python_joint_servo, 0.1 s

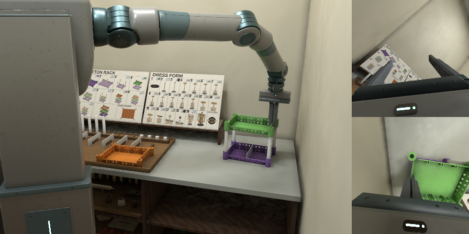R joints 50 94 -97 54 -55 56 -13, 234 -911 164, 0 1 -100, 62 79 1, 2. L joints -8 21 -24 121 -19 9 93, 525 67 347, 75 -56 37, -57 -25 78, 128. Torso joints 832. Base. Camera -1023 -166 624, 93 -22 -28, -23 -97 0
right.servo_j([0.877, 1.634, -1.700, 0.935, -0.960, 0.973, -0.233])
right.gripper.move(0.002)
left.servo_j([-0.147, 0.362, -0.411, 2.115, -0.323, 0.160, 1.623])
left.gripper.move(0.128)
torso.move(0.832)
base.move(0.000, 0.000, 0.000)

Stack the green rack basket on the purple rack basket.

right.servo_j([0.864, 1.616, -1.720, 0.914, -0.923, 0.954, -0.255])
right.gripper.move(0.000)
left.servo_j([-0.146, 0.362, -0.411, 2.114, -0.323, 0.160, 1.623])
